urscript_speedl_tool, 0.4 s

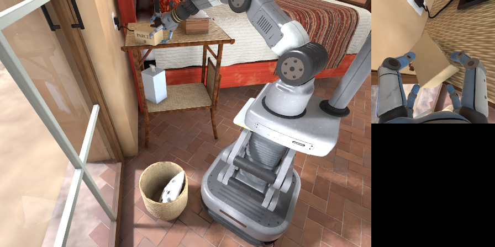R -141 313 1013, -73 58 36, 52 81 -27, 91, tips 0 -52 123, 52 0 123, 0 52 123, -52 0 123. Camera 1171, 0 68 73, 100 0 0

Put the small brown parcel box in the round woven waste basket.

speedl(in_tool([0.001, 0.004, 0.032, 0.00, 0.00, 0.00]), a=5)
rq_move(90)
set_thumb([0.000, 0.010, 0.000])
set_index([-0.011, 0.000, 0.000])
set_middle([0.000, -0.012, 0.000])
set_ring([0.011, 0.000, 0.000])
